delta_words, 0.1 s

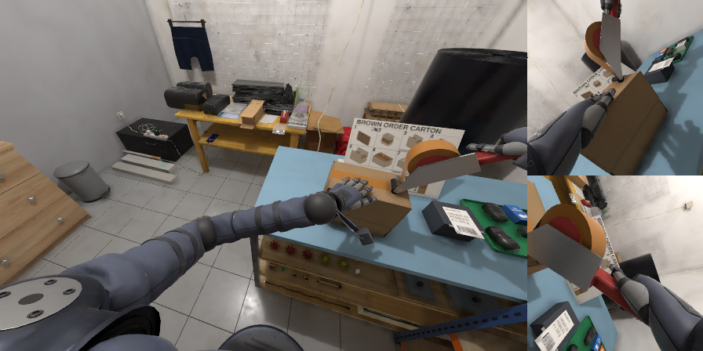R 599 274 335, 48 86 15, -2 -16 99, 0, tips 65 97 77, 21 43 79, 5 43 75, -11 41 70, -28 43 67. L 270 463 338, 31 92 25, -71 39 -58, 28, tips 55 -104 74, 26 -141 100, 4 -153 102, -17 -145 97, -40 -123 86. Base. Head 17 43. Camera 1395, 0 68 73, 100 0 0

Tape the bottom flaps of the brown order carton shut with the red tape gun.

R right 21 down 12 near 7 tipleft 1t500498503i500500496m500500496r500501497l500501498 L right 4 down 4 away 33 tipaway 0 open 1t500500500i500497496m500500500l500500500 E500500
